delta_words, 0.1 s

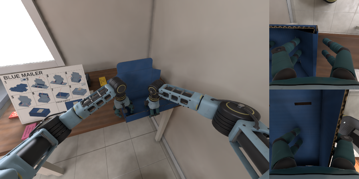R 109 566 406, -1 100 4, 31 4 -95, 57, tips 18 -42 131, 19 31 131, -19 31 131, -19 -41 130. L -65 531 377, 7 100 2, -94 7 -33, 56, tips 19 29 131, 19 -44 131, -19 -44 131, -19 30 131. Base. Head 4 42. Camera 1360, 0 67 74, 100 0 0

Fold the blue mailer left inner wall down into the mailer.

R right 3 down 13 near 4 tipnear 3 tipright 1 close 11t500505501i500505500m500505500r500506501 L left 2 down 6 away 1 tipnear 1 tipleft 2 close 16t500496499i500512500m500512500r500492498 B500500500
